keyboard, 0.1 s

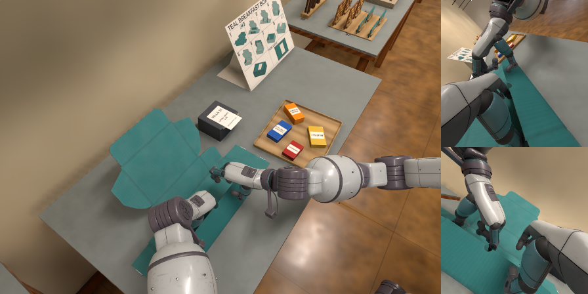R 20 884 529, -37 91 20, -79 -42 45, 28, tips 25 24 134, 25 90 136, 8 54 92. L -62 921 435, -14 99 10, -59 0 -81, 69, tips 20 3 153, 18 -118 154, 9 -54 91. Base. Camera 942, 1 79 62, 100 -1 0

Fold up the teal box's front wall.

R> x2 thumb 0 1 0 L> x3
